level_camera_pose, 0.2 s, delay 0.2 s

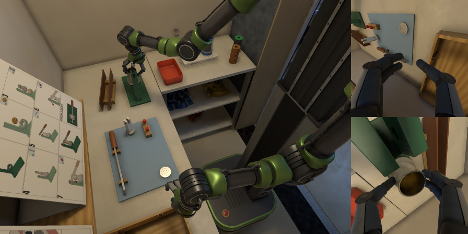R -269 823 955, -37 93 2, -93 -37 4, 52, tips 0 -37 145, 12 33 147, -12 33 147. L -30 795 248, -37 80 46, 22 56 -80, 28, tips 0 23 145, 12 -22 147, -12 -22 147. Base. Camera 993, -2 80 60, 100 2 0
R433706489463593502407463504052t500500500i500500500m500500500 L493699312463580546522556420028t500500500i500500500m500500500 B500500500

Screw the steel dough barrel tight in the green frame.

R434706488465593486414462466061t500495500i500505500m500505500 L493699312463580546522556420029
